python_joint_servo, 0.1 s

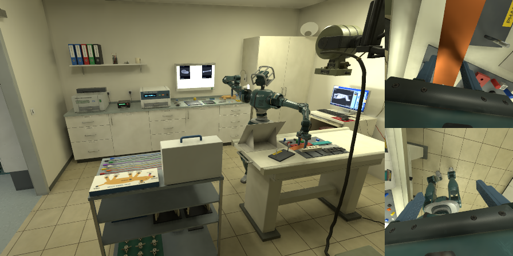R joints 143 42 -102 112 -45 98 -111, 319 -149 430, 0 0 -100, 0 -100 0, 110. L joints 85 81 -101 56 98 -77 -38, 369 678 104, -1 0 -100, -21 -98 0, 51. Torso joints 466. Base. Camera 2153 1372 876, -58 -74 -34, -79 62 -1
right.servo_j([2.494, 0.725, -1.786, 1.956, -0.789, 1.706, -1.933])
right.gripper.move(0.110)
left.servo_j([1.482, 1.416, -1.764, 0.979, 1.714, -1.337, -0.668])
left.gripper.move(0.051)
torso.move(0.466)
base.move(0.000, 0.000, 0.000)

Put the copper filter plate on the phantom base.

right.servo_j([2.496, 0.724, -1.784, 1.951, -0.785, 1.711, -1.934])
left.servo_j([1.576, 1.322, -1.819, 0.980, 1.706, -1.377, -0.493])
left.gripper.move(0.042)
torso.move(0.463)
